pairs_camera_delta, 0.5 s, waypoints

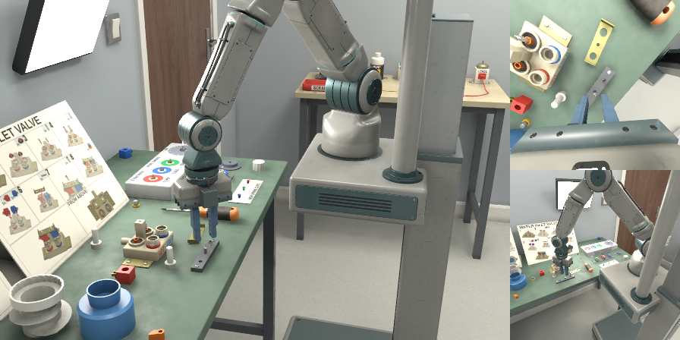R -105 132 1161, 1 93 36, 90 -17 40, 24. Base. Camera 603, 0 -93 -36

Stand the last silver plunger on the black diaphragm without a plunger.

position x=+0 y=+6 z=+2 rotation rx=+0.0 ry=+1.4 rz=+0.5
